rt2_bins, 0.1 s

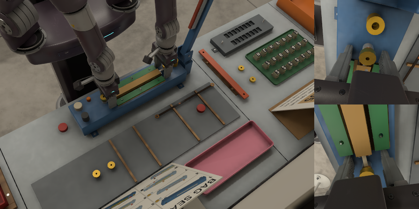R 328 -42 66, 0 0 -100, 100 1 0, 52. L 324 201 66, -1 0 -100, 100 2 -1, 52. Base. Camera 868 -244 973, -40 32 -86, 56 83 5

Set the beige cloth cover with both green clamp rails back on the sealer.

0 128 127 129 128 128 128 115 128 129 129 128 128 128 115 128 128 128
